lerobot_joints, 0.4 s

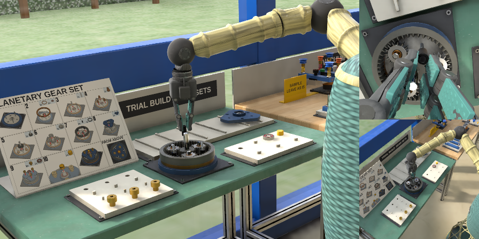R joints 119 42 63 101 -70 -79 -82, 755 -187 133, 1 1 -100, -71 -70 -1, 15. Torso joints 560. Camera -224 1076 615, 59 -75 -28, -79 -61 -6
{"j1.pos": 118.9, "j2.pos": 41.8, "j3.pos": 62.6, "j4.pos": 101.3, "j5.pos": -70.4, "j6.pos": -78.6, "j7.pos": -82.1, "grip.pos": 13, "t1.pos": 560.2}

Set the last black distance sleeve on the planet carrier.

{"j1.pos": 117.8, "j2.pos": 41.8, "j3.pos": 61.8, "j4.pos": 101.8, "j5.pos": -71.6, "j6.pos": -76.9, "j7.pos": -81.7, "grip.pos": 7, "t1.pos": 559.8}
